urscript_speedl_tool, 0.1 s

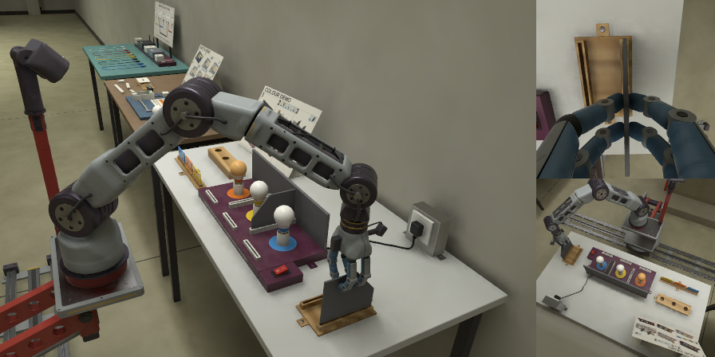R 199 674 799, 0 100 0, 45 0 -89, 0, tips 19 -6 146, 18 8 146, -18 8 146, -18 -7 146. Camera 807, 1 46 89, 100 -2 0

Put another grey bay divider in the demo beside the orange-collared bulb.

speedl(in_tool([-0.012, -0.042, -0.158, 0.06, -0.05, -0.09]), a=5)
rq_move(255)
set_thumb([0.000, 0.000, 0.000])
set_index([0.000, 0.000, 0.000])
set_middle([0.000, 0.000, 0.000])
set_ring([0.000, 0.000, 0.000])
